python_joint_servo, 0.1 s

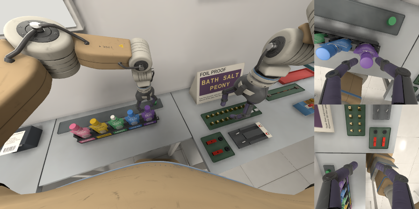R joints 122 44 -103 129 -83 23 -22, 308 -279 300, 0 0 -100, -96 -26 0, 41, tips 0 -29 146, 0 28 147. L joints 98 -5 -112 73 -70 14 -69, 405 54 166, -1 0 -100, 54 -84 0, 39, tips 0 28 146, 0 -28 147. Torso joints 587. Base. Head 0 55. Camera 90 -2 646, 57 0 -82, 0 -100 0
right.servo_j([2.123, 0.775, -1.802, 2.255, -1.453, 0.395, -0.381])
right.gripper.move(0.041)
right.move_thumb(0.000, -0.029, 0.146)
right.move_index(0.000, 0.028, 0.147)
left.servo_j([1.710, -0.086, -1.947, 1.278, -1.229, 0.240, -1.196])
left.gripper.move(0.039)
left.move_thumb(0.000, 0.028, 0.146)
left.move_index(0.000, -0.028, 0.147)
torso.move(0.587)
base.move(0.000, 0.000, 0.000)
head.move(0.001, 0.959)

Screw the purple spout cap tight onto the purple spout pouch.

right.servo_j([2.129, 0.775, -1.800, 2.254, -1.456, 0.402, -0.383])
right.move_index(0.000, 0.029, 0.147)
left.servo_j([1.708, -0.096, -1.935, 1.265, -1.250, 0.237, -0.704])
left.gripper.move(0.040)
left.move_thumb(0.000, 0.029, 0.146)
torso.move(0.585)
head.move(0.002, 0.959)
